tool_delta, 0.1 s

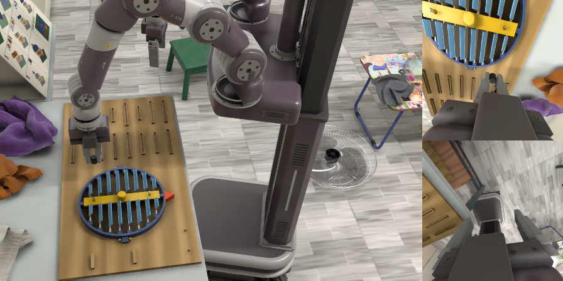R -120 984 1359, 0 100 0, 12 0 99, 94. L -251 988 906, -1 100 1, -98 -1 -18, 16. Base. Camera 1072, 4 71 70, 100 -5 0

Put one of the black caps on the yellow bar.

R500500500500500500500 L566504500500501500484 B500500500
